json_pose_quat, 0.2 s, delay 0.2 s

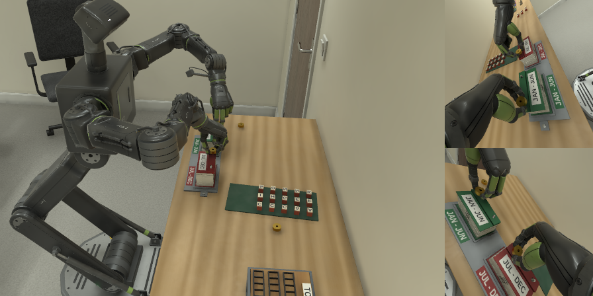R 401 -52 92, -1 1 -100, 88 47 -1, 17, tips 13 29 125, 23 60 125, 7 62 124, -10 43 56, -22 42 51. L 404 138 92, -1 0 -100, -32 95 0, 17, tips 16 -30 124, 24 -63 126, 6 -61 124, -10 -43 56, -22 -42 51. Base. Camera 469 -1238 880, -2 84 -55, 100 5 3
{"right": {"position": [0.401, -0.052, 0.092], "rotation": [0.008, -0.515, -0.857, 0.000], "gripper": 0.017, "thumb": [0.013, 0.029, 0.125], "index": [0.023, 0.060, 0.125], "middle": [0.007, 0.062, 0.124], "ring": [-0.010, 0.043, 0.056], "little": [-0.022, 0.042, 0.051]}, "left": {"position": [0.404, 0.138, 0.092], "rotation": [0.004, 0.161, -0.987, -0.002], "gripper": 0.017, "thumb": [0.016, -0.030, 0.124], "index": [0.024, -0.063, 0.126], "middle": [0.006, -0.061, 0.124], "ring": [-0.010, -0.043, 0.056], "little": [-0.022, -0.042, 0.051]}, "base": [0.000, 0.000, 0.000]}

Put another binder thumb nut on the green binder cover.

{"right": {"position": [0.403, -0.052, 0.089], "rotation": [0.005, -0.791, -0.612, 0.002], "gripper": 0.002, "thumb": [0.017, 0.051, 0.117], "index": [0.021, 0.048, 0.121], "middle": [0.006, 0.051, 0.120], "little": [-0.021, 0.042, 0.051]}, "left": {"position": [0.404, 0.137, 0.090], "rotation": [0.005, -0.207, -0.978, -0.002], "gripper": 0.002, "thumb": [0.017, -0.050, 0.117], "index": [0.022, -0.052, 0.122], "middle": [0.005, -0.053, 0.121], "little": [-0.021, -0.042, 0.051]}}
